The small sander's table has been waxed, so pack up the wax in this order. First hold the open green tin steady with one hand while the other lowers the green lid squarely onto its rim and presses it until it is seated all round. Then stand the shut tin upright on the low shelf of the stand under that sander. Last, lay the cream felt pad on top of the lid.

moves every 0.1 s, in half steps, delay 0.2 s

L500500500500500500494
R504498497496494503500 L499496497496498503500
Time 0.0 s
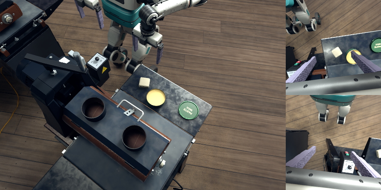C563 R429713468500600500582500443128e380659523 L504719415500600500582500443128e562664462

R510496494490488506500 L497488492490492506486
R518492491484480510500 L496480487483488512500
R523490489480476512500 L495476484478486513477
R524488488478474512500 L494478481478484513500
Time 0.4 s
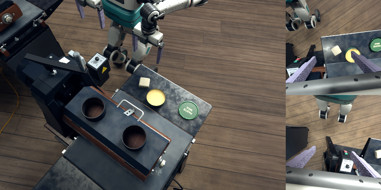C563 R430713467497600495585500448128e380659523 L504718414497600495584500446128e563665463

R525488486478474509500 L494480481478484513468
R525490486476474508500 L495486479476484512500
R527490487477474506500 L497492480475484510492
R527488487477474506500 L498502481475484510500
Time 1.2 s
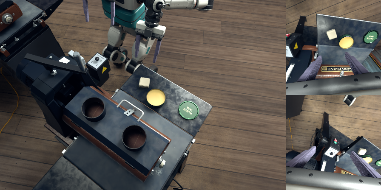C563 R442708461494591458599500486128e382654527 L502714406486589457595500468084e574677468

R529490488476474499500e485500512 L499508497
R530490489476474499500
R530492489477472497500
R532494489478472495500
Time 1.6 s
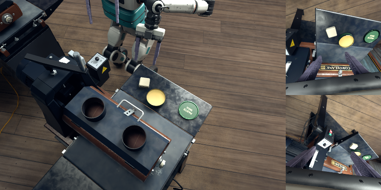C563 R448706458504581441600500507128e378654529 L502717405485586452596500471084e576684466

R532494489476474495500
R532494489477474493500
R533496492477474493500
R531498491478474491500
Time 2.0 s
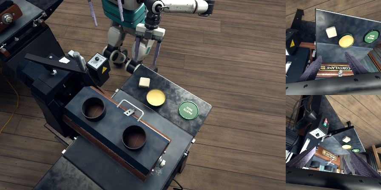C563 R456704456520568430596500528128e373657530 L502717405485587452596500471084e576684467

R533498492479474489500
R533500492477474488500
R534502495478474486500
R534506495480474486500
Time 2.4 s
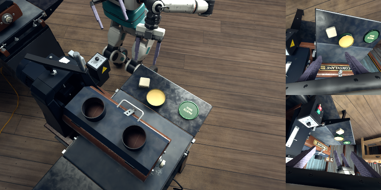C563 R463703454539554425589500546128e367664530 L502717405485587452596500471084e576684467

R532512494480474486500
R527514496484476487500
R521512499488482489500
R513508500492490494500
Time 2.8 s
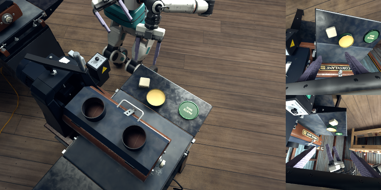C563 R470705453559537428578500563128e361677526 L502717405485587452596500471084e576684467

R507504499
hold
R500500500
hold
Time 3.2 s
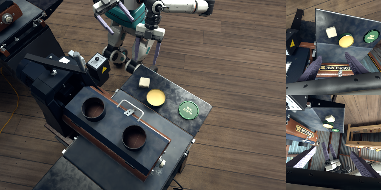C563 R473707452565531430573500568128e358686525 L502717405485587452596500471084e576684467

R500504500 L500504500
R500514500e499512502 L500512500e500508500
R500526500e499524502 L500526500e499522502
R500536500e499536502 L500538500e500536500
R500544500e498546499 L500546500e499544497
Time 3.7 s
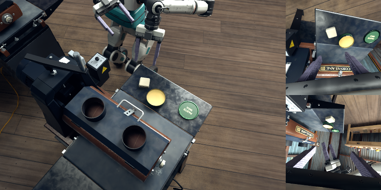C563 R473709452565531430573500568128e358687525 L502719405485587452596500471084e576685467

R500548500e498550499 L500548500e500548496
R500546500e498546499 L500546500e499546497
R500542500e500542500 L500542500e500542500
R500540500e499540502 L500540500e500540500
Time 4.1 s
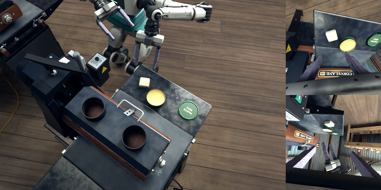C563 R473719452565531430573500568128e358697524 L502730405485587452596500471084e576695466

R500540500e499540502 L500540500e500538500
R500540500e499538502 L500540500e500538500
R500540500e499540502 L500540500e498540499
R500542500e499542502 L500542500e498542499
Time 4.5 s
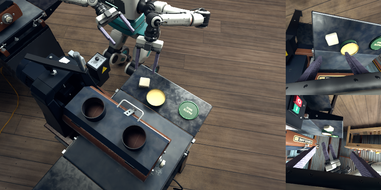C563 R473728452565531430573500568128e358706524 L502739405485587452596500471084e576704466

R501542498e499542502 L500542500e500542500
R500542500e499542502 L500542500e500542500
R500542500e499544502 L500542500e500542500
R500540500e499542502 L500542500e500540500
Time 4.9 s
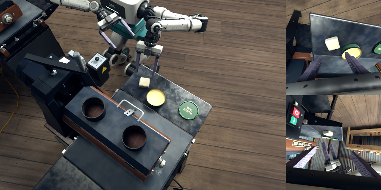C563 R473738452565531430573500568128e358715524 L502748405485587452596500471084e576713466

R500534500e501534503 L502534501e499534502
R500522500e500522504 L502522501e499522502
R500510500e499510502 Le497508501
R500502500e500502500 L500502500
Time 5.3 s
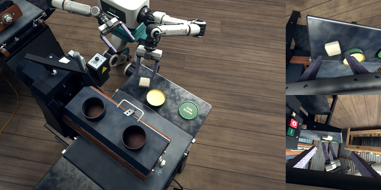C563 R473746452565531430573500568128e358724525 L502757405485587452596500471084e576722467

hold
hold
hold
L499518493
L497536487500498500500
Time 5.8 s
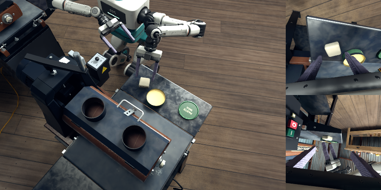C563 R473747452565531430573500568128e358725525 L502757405485587452596500471084e576724467

L497544487
L497544492
L498536495
L499524497
